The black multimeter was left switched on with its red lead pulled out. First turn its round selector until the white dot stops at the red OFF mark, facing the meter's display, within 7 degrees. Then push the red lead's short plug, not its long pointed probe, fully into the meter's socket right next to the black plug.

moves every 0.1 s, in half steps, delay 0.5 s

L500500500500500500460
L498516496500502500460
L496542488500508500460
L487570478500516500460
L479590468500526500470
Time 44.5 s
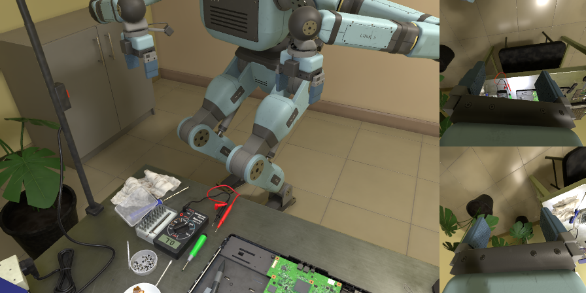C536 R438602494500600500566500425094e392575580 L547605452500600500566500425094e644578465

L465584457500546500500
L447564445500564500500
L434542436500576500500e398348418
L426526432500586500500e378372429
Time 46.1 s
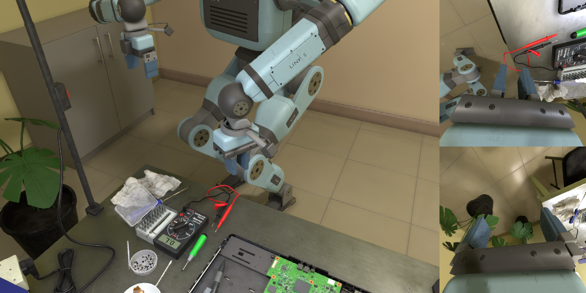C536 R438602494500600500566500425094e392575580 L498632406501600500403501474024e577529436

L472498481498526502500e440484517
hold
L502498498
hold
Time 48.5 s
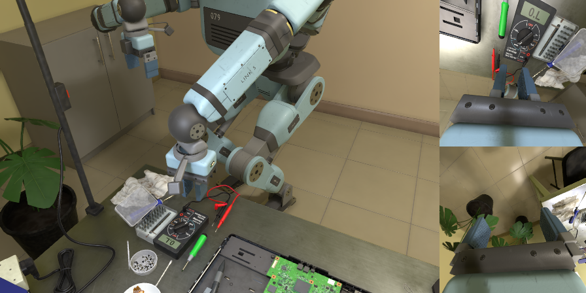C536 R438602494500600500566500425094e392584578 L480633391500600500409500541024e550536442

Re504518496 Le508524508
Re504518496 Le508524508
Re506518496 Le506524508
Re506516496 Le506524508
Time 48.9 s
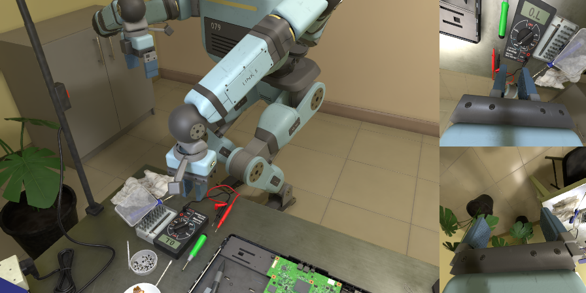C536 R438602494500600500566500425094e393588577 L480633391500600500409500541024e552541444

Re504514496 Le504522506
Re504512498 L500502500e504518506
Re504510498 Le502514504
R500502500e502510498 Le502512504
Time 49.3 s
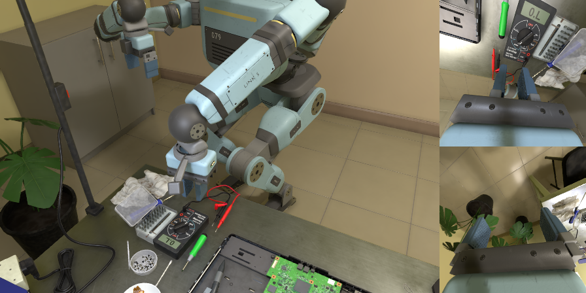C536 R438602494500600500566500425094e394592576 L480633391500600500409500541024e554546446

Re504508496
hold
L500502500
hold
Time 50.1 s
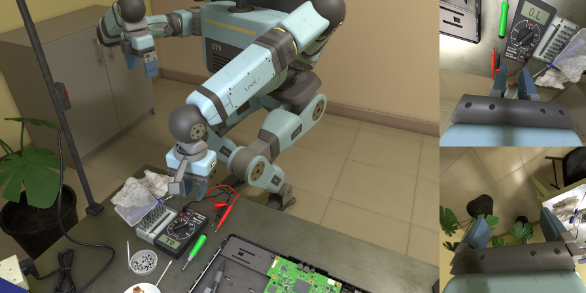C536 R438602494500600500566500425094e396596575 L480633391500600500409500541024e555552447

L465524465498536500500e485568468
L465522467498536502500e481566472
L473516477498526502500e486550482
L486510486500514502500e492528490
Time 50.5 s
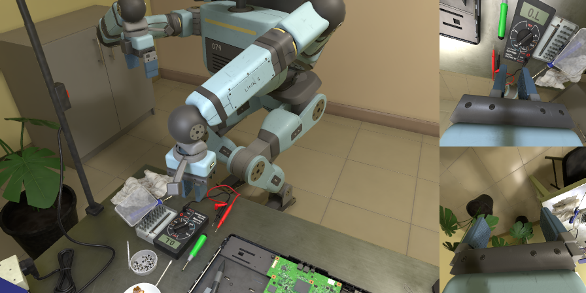C536 R438602494500600500566500425094e395596575 L477634389500600499413500549024e554555446

L494504494500508500500e498516494
Le502512496
hold
hold
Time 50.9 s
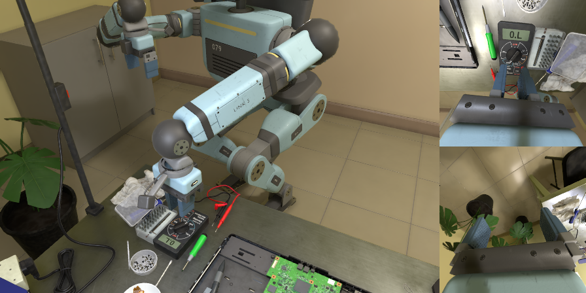C536 R438602494500600500566500425094e396596575 L471639382499600499426500568024e551569440

hold
hold
hold
L500522502
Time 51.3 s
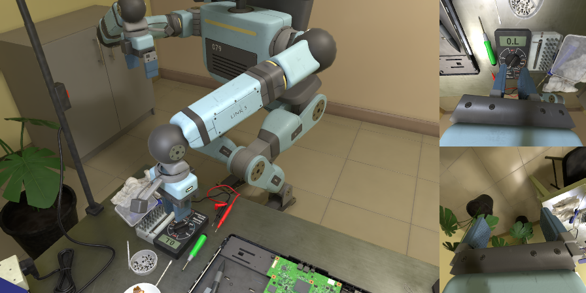C536 R438602494500600500566500425094e396596575 L470639382499600499428500569024e551571439

L502542506
L502550504500498500500
L502544502
L500530500
L500520498
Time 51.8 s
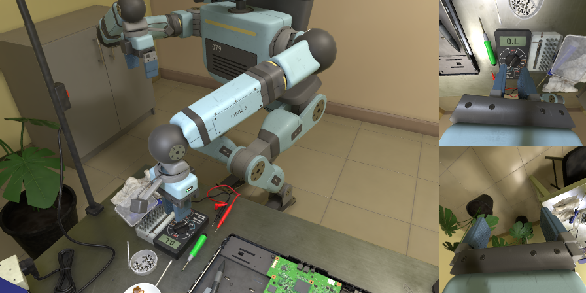C536 R438602494500600500566500425094e396596575 L470640382499600498428500569024e551572439

L500518500e494502500
L500520500e490498502
L500528500e486496504
L500538500e486502502
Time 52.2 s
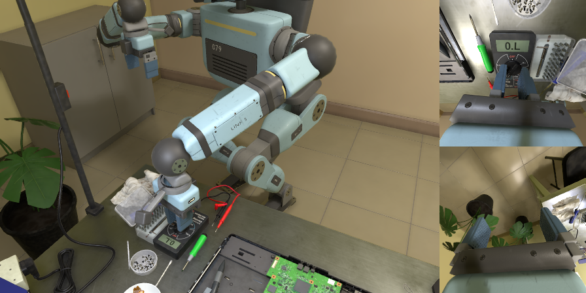C536 R438602494500600500566500425094e396596575 L471649383499600499427500569024e550575438

L500540500e492508500
Le494508500
hold
hold
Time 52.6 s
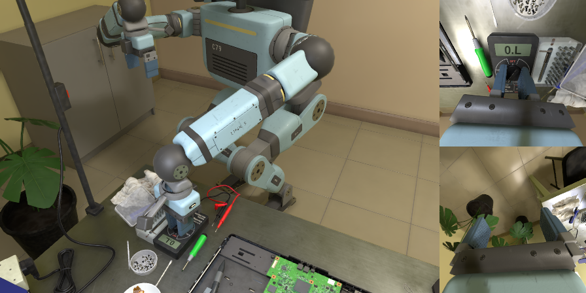C536 R439601494500600500566500425094e396596575 L471651383498600498427500569024e549574438

L500546500502486500500
L500550500502466500500
L500550500502444500500
L500550500502424502500
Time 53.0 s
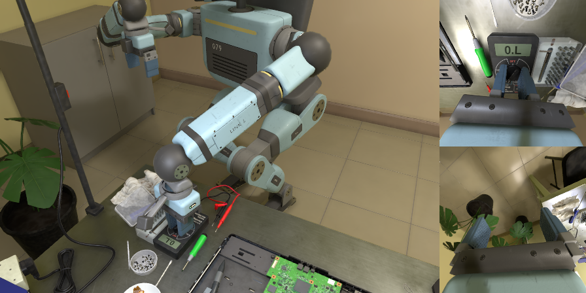C536 R439601495500600500566500425094e395596575 L471651383499600498427500569024e547574439

L500550500502410502500e496510498
L500550500502400502500e498516494
L500550500502396502500e498514496
L500550500502394502500e500516494
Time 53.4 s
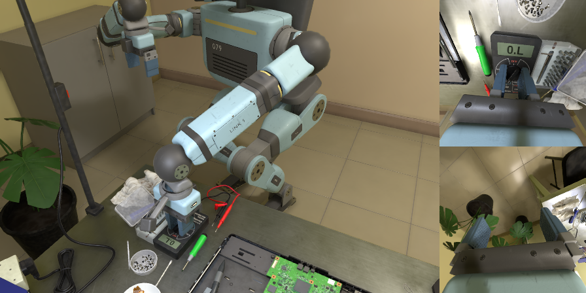C536 R439601495500600499566500425094e396596575 L471651383499600498416500554024e546573439

L500550500504394502500e500518494
L500550500502394504500e500516494
L500550500502396502500e500512498
L500550500502396502500e500514496
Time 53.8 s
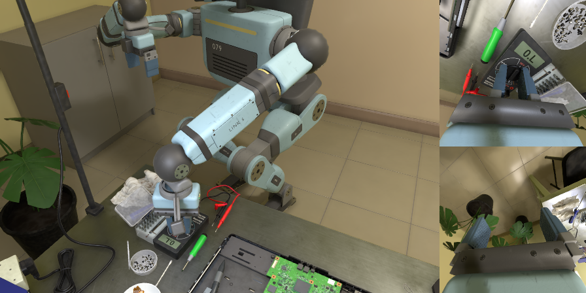C536 R439601495500600499566500425094e396596575 L471651383499600498401499487024e546572440

L500550500502396502500e500514496
L500550500502394502500e502516494
L500550500502394502500e500512496
L500550500502394502500e500514496
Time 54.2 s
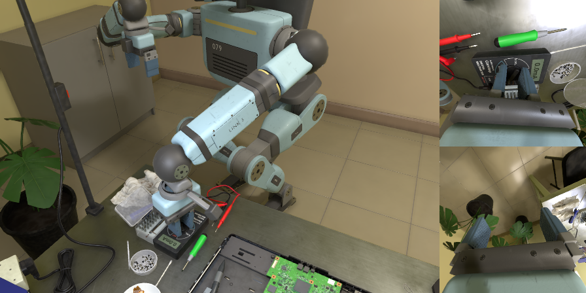C536 R439601495500600499566500425094e396596575 L471651383499600498449498414024e546573440

L500550500502396502500e500514496
L500550500502396502500e500516494
L500550500502404500500e496514496
L500550500502416500500e496514496
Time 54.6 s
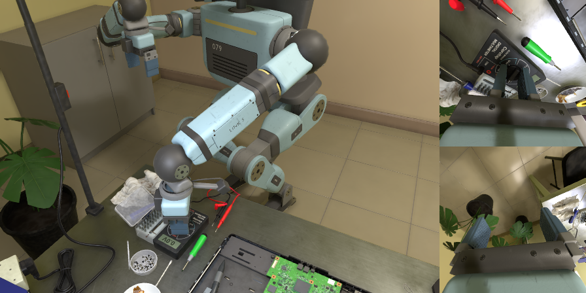C536 R439601495500600499566500425094e396596575 L471651383499600498527499404024e546572440

L500550500502440502500e504520492
L500548500502464502500e504520492
L500534500502484500500
L500518500
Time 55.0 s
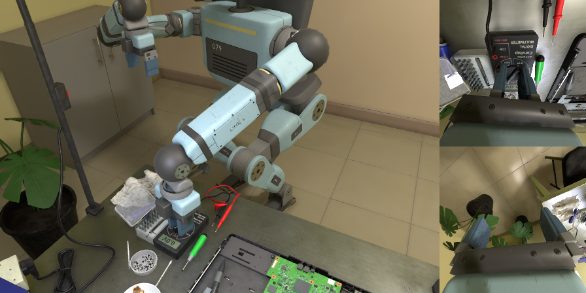C536 R439601495500600499566500425094e396596575 L471651383499600498587500450024e546572440

L500500500
L500484500500498502500
L500482500
hold
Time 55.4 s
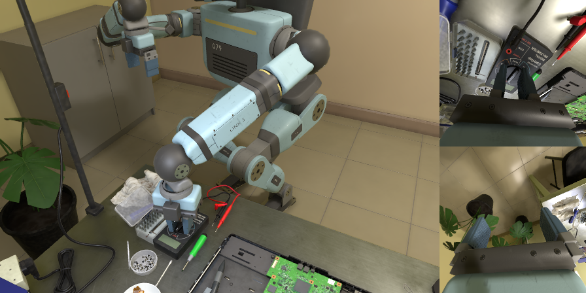C536 R439601495500600499566500425094e396596575 L471651383499600498598501479024e547573439

L500500500
hold
L500496500500500500496
L504480504498504500500
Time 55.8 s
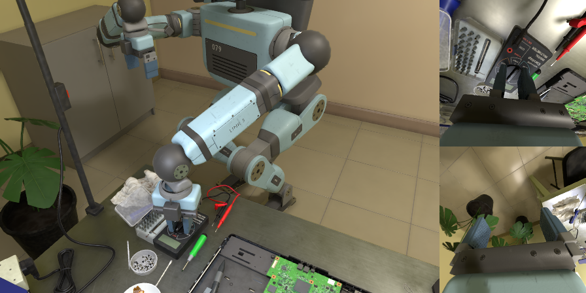C536 R438602494500600500566500425094e396596575 L471649383499600499598501480024e548571440

L514464512496512500500
L537470531490530502500
L555486547486546504500
L563500552486550506500
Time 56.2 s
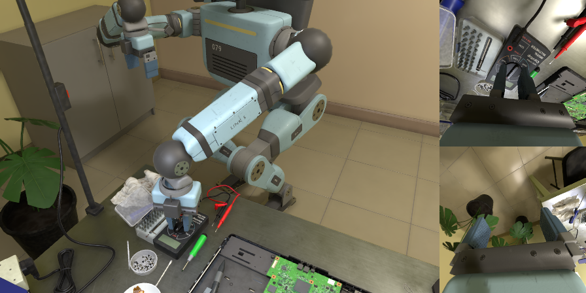C536 R438602494500600500566500425094e396596575 L471648383499600499598501480024e548571440

L559508551486546506500
L545514541490532504500
L533516529496518502500
R498502500 L518514516498508500500
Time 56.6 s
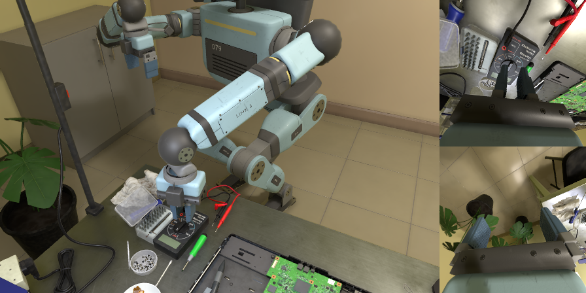C536 R438602494500600500566500425094e396596575 L477643388497600493593501464020e562563441

L508508506500504500500
hold
L502502500
hold
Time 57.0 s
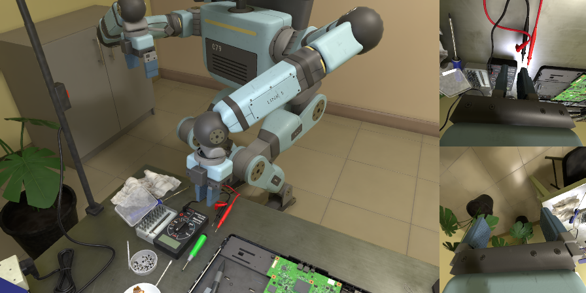C536 R438602494500600500566500425094e396596575 L489645398489598486578500437020e579561442

L500500500
hold
hold
L496502500494522506500
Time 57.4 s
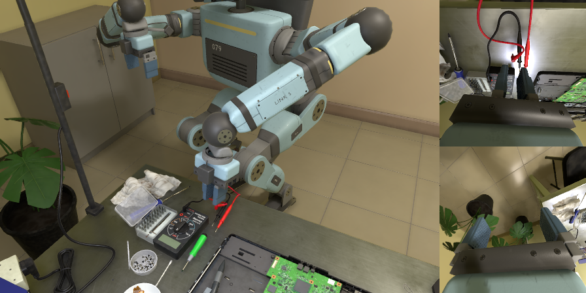C536 R438602494500600500566500425094e395596575 L490646399489598486576500436020e580562442

L492502502486546514500
L490504502485562522500
R502500500 L490506504487568526500
L492516504491558524500
L494524502494542518500
L498524500496524510500
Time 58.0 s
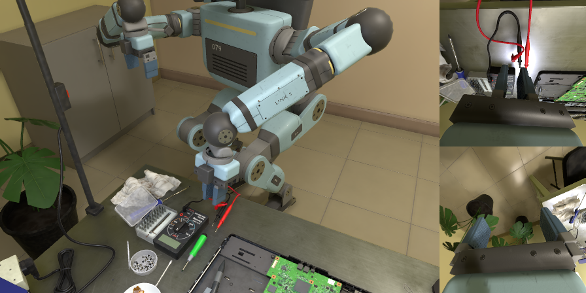C536 R438602494500600500566500425094e395596575 L489646399481597484564500423020e584564441

L500520500
L500514502
L500508500
hold
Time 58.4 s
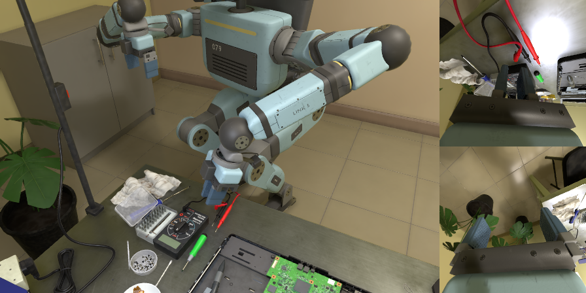C536 R438602494500600500566500425094e395596575 L487649400459591490526501403020e594575439

hold
hold
L500500500500500500480
hold
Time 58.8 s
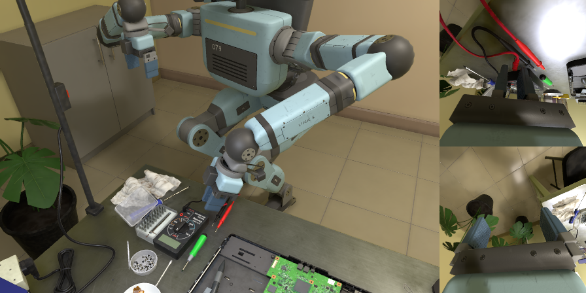C536 R438602494500600500566500425094e396596575 L487652400457590491522500403020e595577439

hold
hold
hold
hold
L500488500
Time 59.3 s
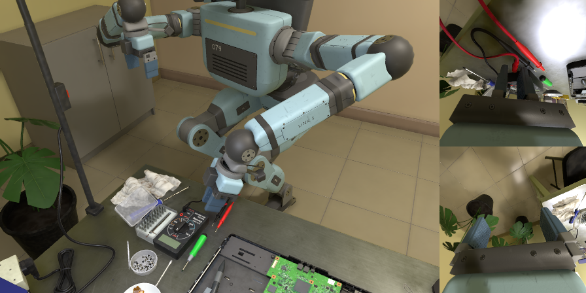C536 R438602494500600500566500425094e395596575 L487652400457590491523500403007e595577439

L498470500
L486456496500498498500
L464454487502498494500
L439470479502496490500
L423492472502494486500
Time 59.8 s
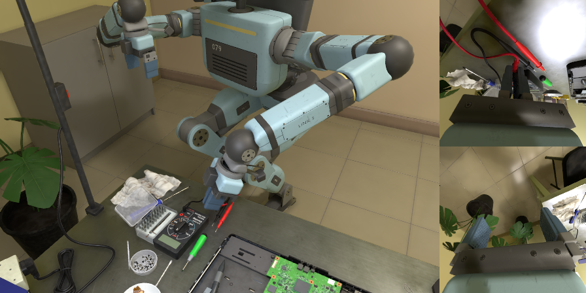C536 R438602494500600500566500425094e395596575 L487651400457590491523501403007e595576439

L425506474502494488500
L444516481
L466514487500498498500
L484510492
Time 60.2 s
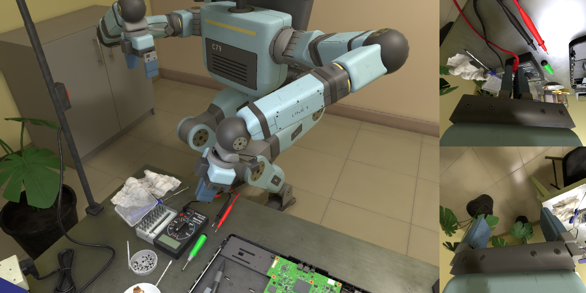C536 R438602494500600500566500425094e395596575 L480643397461592491524501403007e586571439

R500500500 L494506498
hold
hold
L500500500
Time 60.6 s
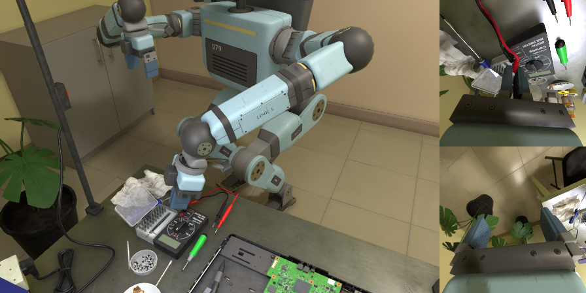C536 R438602494500600500566500425094e395596575 L467645393467594491527500404007e569571437

R500500500
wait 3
L500504500
L500508498
L500510498
L500510500
L500514500
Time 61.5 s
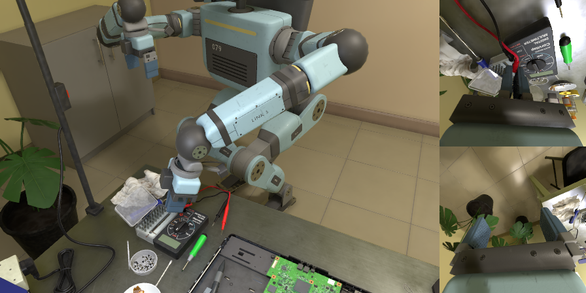C536 R438602494500600500566500425094e396596575 L466646393467594490528500404007e568571437

L500518500500502500500
L500520500
L500522500500500500500
L500528500
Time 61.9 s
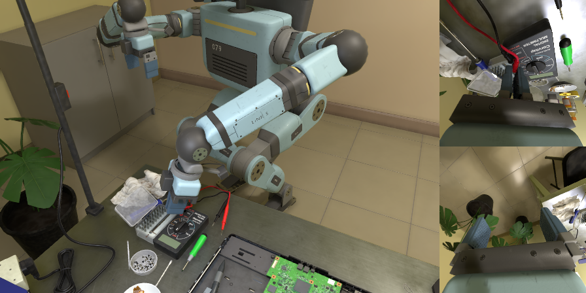C536 R438602494500600500566500425094e395596575 L466647392467594490528500404007e567572437

L500530500
L500534500
L500534500
hold
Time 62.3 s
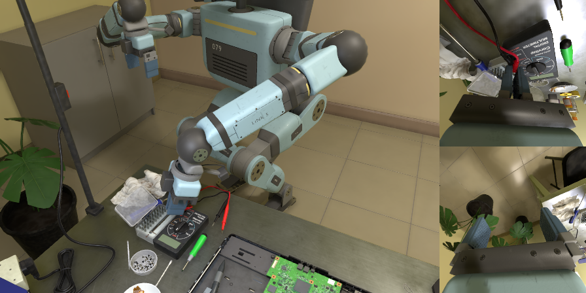C536 R438602494500600500566500425094e395596575 L466648392467594490527499404007e567572437

L500528500
hold
hold
L500514500
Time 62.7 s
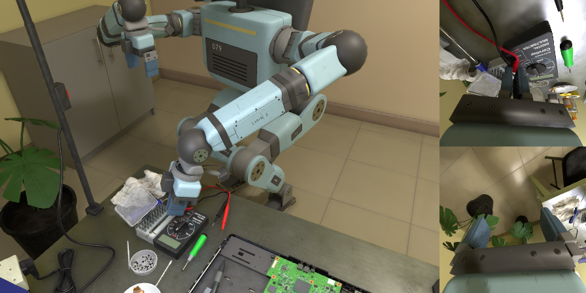C536 R438602494500600500566500425094e395596575 L466649392467594490527499404007e567573437

L500502500
L500498500
L500496500
L500498500
L500504500
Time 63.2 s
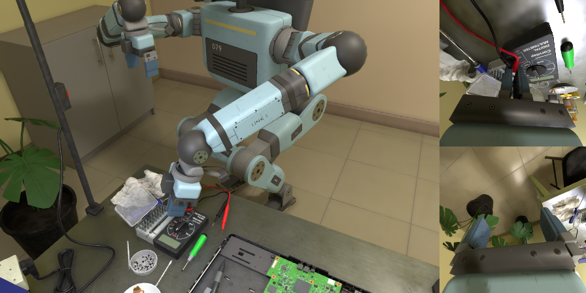C536 R438602494500600500566500425094e395596575 L466649392467594490527499404007e567573437

hold
hold
hold
hold
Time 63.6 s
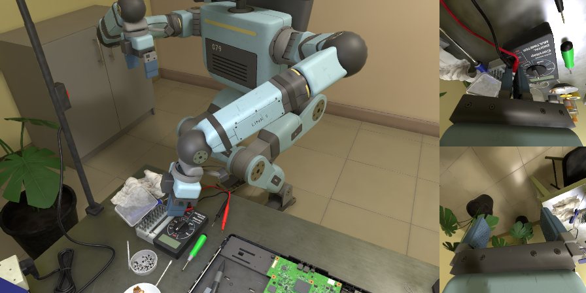C536 R438602494500600500566500425094e396596575 L466649392467594490527500404007e567573437

L500502500500500500511
hold
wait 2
L500490500
L500472500
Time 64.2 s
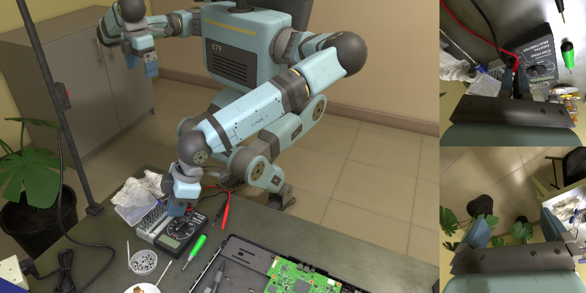C536 R438602494500600500566500425094e395596575 L466649392467594490527499404018e567573437

L510450504502500496500
L524436507502500492500
L540430511504500488500
L552432515506500484500
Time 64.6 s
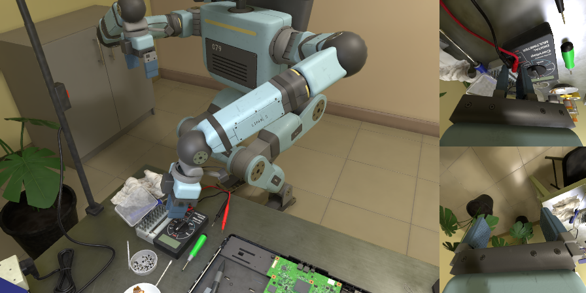C536 R438602494500600500566500425094e395596575 L466649392467594490527499404018e567573437

L552442515506500484500
L542456513504500486500
L528472509502500490500
L516486504502500494500
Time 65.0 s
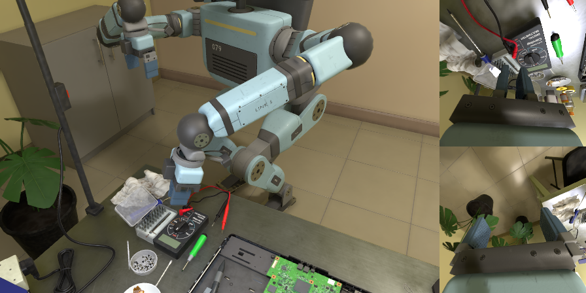C536 R438602494500600500566500425094e395596575 L473634394474596492527500404018e572567439

hold
L502500500
hold
hold
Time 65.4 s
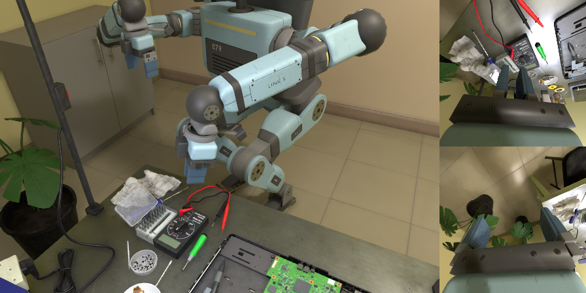C536 R438602494500600500566500425094e395596575 L481625397482598494527499404018e578561442

hold
hold
hold
hold
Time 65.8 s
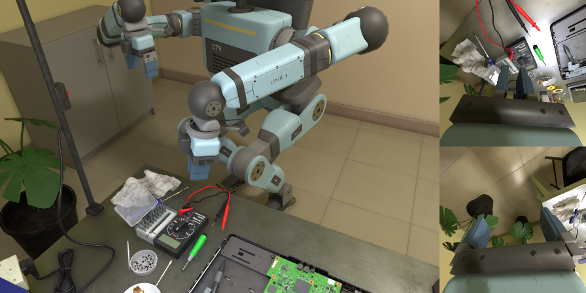C536 R438602494500600500566500425094e396596575 L482624397483598495527500404018e578561442

hold
hold
hold
hold
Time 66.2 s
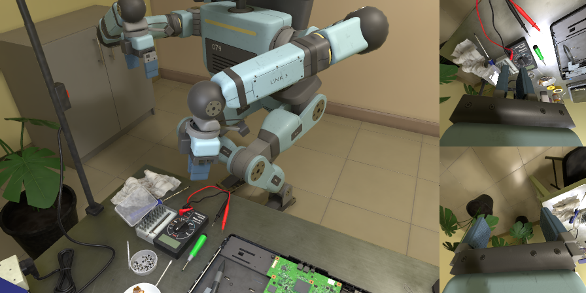C536 R438602494500600500566500425094e396596575 L482624397483598495527500404018e578561442

hold
hold
hold
hold
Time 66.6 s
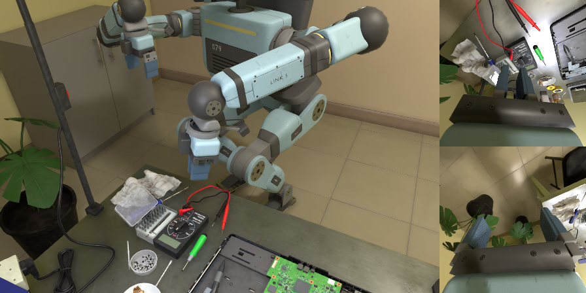C536 R438602494500600500566500425094e395596575 L482625397483598495527500404018e578561442

hold
hold
hold
hold
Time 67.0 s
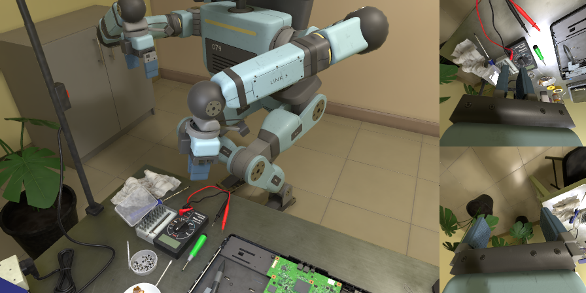C536 R438602494500600500566500425094e395596575 L482625397483598495527500404018e578561442

hold
hold
hold
hold
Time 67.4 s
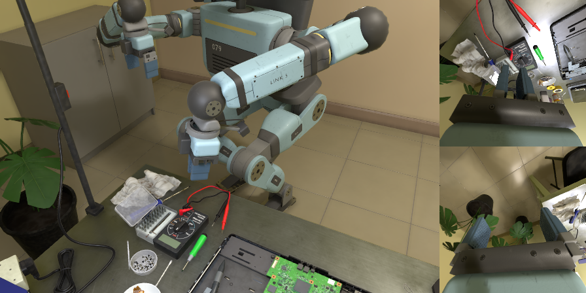C536 R438602494500600500566500425094e395596575 L482625397483598495527500404018e578561442

done
